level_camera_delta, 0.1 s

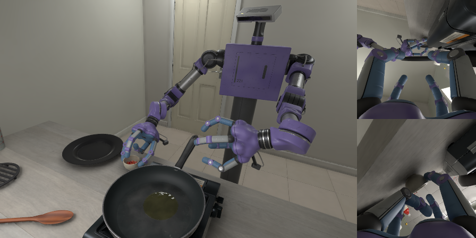R -174 502 675, -32 56 -76, -21 -83 -52, 1, tips 0 34 122, 41 0 186, 0 55 179, -40 0 186. L 114 349 573, -80 40 44, 3 77 -63, 88, tips 0 54 179, 54 0 179, 0 -54 179, -53 0 179. Camera 1449, 2 41 91, 100 -5 0

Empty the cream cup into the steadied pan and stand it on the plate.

R500501500500500500499t500500501i491499499m500500500r510499499 L500500500500500500498t500498500i499500500m500501500r501500500
